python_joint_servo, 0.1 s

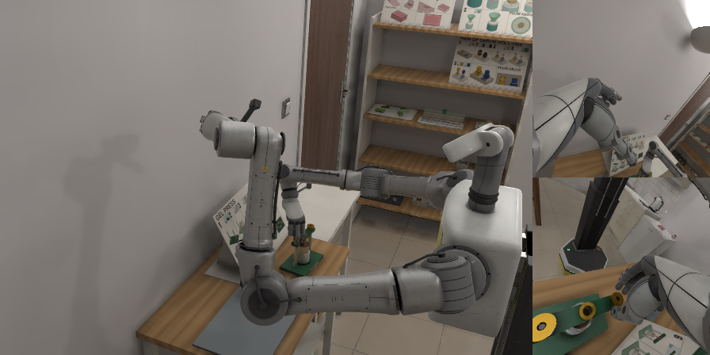R joints 53 46 -39 52 97 -105 -113, 646 -403 156, 0 1 -100, -58 82 1, 33, tips 15 26 134, 25 75 135, 7 75 136, -11 43 71. L joints 71 35 3 105 74 -87 74, 651 110 767, -4 -89 -45, -98 13 -16, 104, tips 9 10 133, 25 -112 135, 7 -113 135, -11 -113 131. Torso joints 856. Base. Camera 101 1242 1252, 34 -83 -44, -92 -39 3
right.servo_j([0.925, 0.796, -0.680, 0.912, 1.701, -1.826, -1.970])
right.gripper.move(0.033)
right.move_thumb(0.015, 0.026, 0.134)
right.move_index(0.025, 0.075, 0.135)
right.move_middle(0.007, 0.075, 0.136)
right.move_ring(-0.011, 0.043, 0.071)
left.servo_j([1.241, 0.616, 0.051, 1.837, 1.299, -1.525, 1.284])
left.gripper.move(0.104)
left.move_thumb(0.009, 0.010, 0.133)
left.move_index(0.025, -0.112, 0.135)
left.move_middle(0.007, -0.113, 0.135)
left.move_ring(-0.011, -0.113, 0.131)
torso.move(0.856)
base.move(0.000, 0.000, 0.000)

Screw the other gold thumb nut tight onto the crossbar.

right.servo_j([0.931, 0.791, -0.683, 0.903, 1.698, -1.829, -1.969])
right.gripper.move(0.031)
right.move_thumb(0.015, 0.027, 0.134)
right.move_index(0.025, 0.073, 0.135)
right.move_middle(0.007, 0.073, 0.136)
left.servo_j([1.240, 0.616, 0.051, 1.834, 1.299, -1.524, 1.282])
